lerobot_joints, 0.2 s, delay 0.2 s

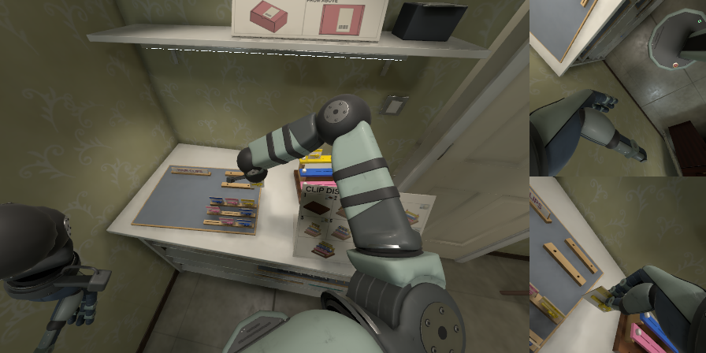R joints 122 18 40 103 60 19 18, 568 -213 189, 9 -5 -99, 87 -48 11, 0, tips 12 33 105, 20 42 105, 5 45 105, -8 36 47. L joints 162 23 41 133 70 -51 -31, 265 249 337, -71 44 -55, -62 0 79, 81, tips 13 10 103, 18 -89 104, 3 -90 105, -11 -90 102. Torso joints 825. Base. Head -26 47. Camera 127 -35 718, 61 -30 -73, -43 -90 0
{"right_j1.pos": 122.3, "right_j2.pos": 18.4, "right_j3.pos": 40.0, "right_j4.pos": 103.0, "right_j5.pos": 59.9, "right_j6.pos": 19.2, "right_j7.pos": 18.2, "right_grip.pos": 0, "right_thumb_x.pos": 12.2, "right_thumb_y.pos": 32.6, "right_thumb_z.pos": 104.8, "right_index_x.pos": 20.1, "right_index_y.pos": 42.0, "right_index_z.pos": 105.4, "right_middle_x.pos": 4.8, "right_middle_y.pos": 44.8, "right_middle_z.pos": 104.6, "right_ring_x.pos": -8.2, "right_ring_y.pos": 35.7, "right_ring_z.pos": 47.1, "left_j1.pos": 162.0, "left_j2.pos": 23.4, "left_j3.pos": 40.6, "left_j4.pos": 133.5, "left_j5.pos": 70.0, "left_j6.pos": -50.8, "left_j7.pos": -31.4, "left_grip.pos": 100, "left_thumb_x.pos": 12.6, "left_thumb_y.pos": 10.3, "left_thumb_z.pos": 103.3, "left_index_x.pos": 17.7, "left_index_y.pos": -89.0, "left_index_z.pos": 104.3, "left_middle_x.pos": 3.4, "left_middle_y.pos": -89.5, "left_middle_z.pos": 105.3, "left_ring_x.pos": -10.6, "left_ring_y.pos": -90.1, "left_ring_z.pos": 102.1, "t1.pos": 825.5, "forward.pos": 0.0, "left.pos": 0.0, "turn_left.pos": 0.0, "pan.pos": -25.7, "tilt.pos": 47.1}

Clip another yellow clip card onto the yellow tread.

{"right_j1.pos": 131.1, "right_j2.pos": 34.2, "right_j3.pos": 33.8, "right_j4.pos": 104.1, "right_j5.pos": 53.3, "right_j6.pos": 17.6, "right_j7.pos": -0.8, "right_grip.pos": 0, "right_thumb_x.pos": 13.9, "right_thumb_y.pos": 43.7, "right_thumb_z.pos": 101.0, "right_index_x.pos": 19.1, "right_index_y.pos": 39.6, "right_index_z.pos": 104.0, "right_middle_x.pos": 4.5, "right_middle_y.pos": 42.0, "right_middle_z.pos": 103.9, "right_ring_x.pos": -8.1, "right_ring_y.pos": 35.2, "right_ring_z.pos": 47.4, "left_j1.pos": 162.1, "left_j2.pos": 23.3, "left_j3.pos": 40.6, "left_j4.pos": 133.4, "left_j5.pos": 70.1, "left_j6.pos": -50.9, "left_j7.pos": -31.6, "left_grip.pos": 100, "left_thumb_x.pos": 12.6, "left_thumb_y.pos": 10.3, "left_thumb_z.pos": 103.3, "left_index_x.pos": 17.7, "left_index_y.pos": -89.0, "left_index_z.pos": 104.3, "left_middle_x.pos": 3.4, "left_middle_y.pos": -89.5, "left_middle_z.pos": 105.3, "left_ring_x.pos": -10.6, "left_ring_y.pos": -90.1, "left_ring_z.pos": 102.1, "t1.pos": 824.7, "forward.pos": 0.0, "left.pos": -0.1, "turn_left.pos": 0.0, "pan.pos": -25.7, "tilt.pos": 47.0}
